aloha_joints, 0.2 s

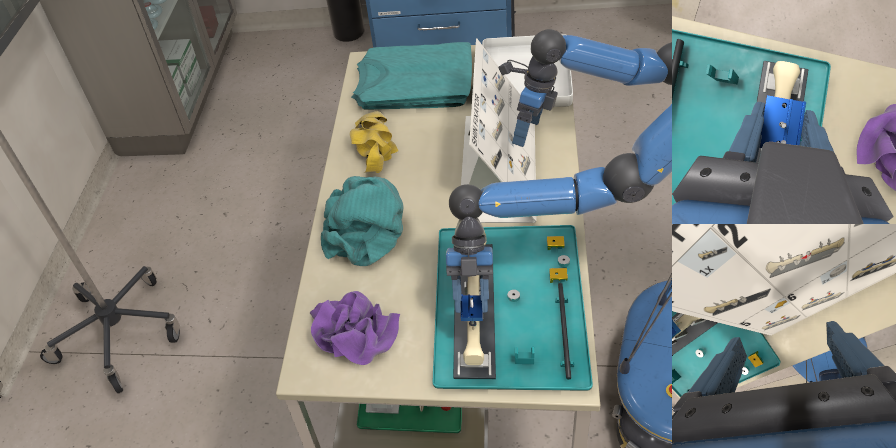R joints -28 20 98 2 -105 -144, 526 27 218, 18 14 -97, -12 -98 -16, 94. L joints 18 28 63 -34 -89 87, 542 496 122, -14 54 -83, 97 25 0, 45. Torso joints 831. Base. Camera 216 1498 1504, 36 -60 -71, -92 -36 -17
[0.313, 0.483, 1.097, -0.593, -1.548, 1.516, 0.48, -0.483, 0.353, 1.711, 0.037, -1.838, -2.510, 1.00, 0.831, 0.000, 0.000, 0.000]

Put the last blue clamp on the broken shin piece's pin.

[0.313, 0.489, 1.046, -0.594, -1.509, 1.541, 0.38, -0.482, 0.353, 1.711, 0.037, -1.838, -2.510, 1.00, 0.831, 0.000, 0.000, 0.000]
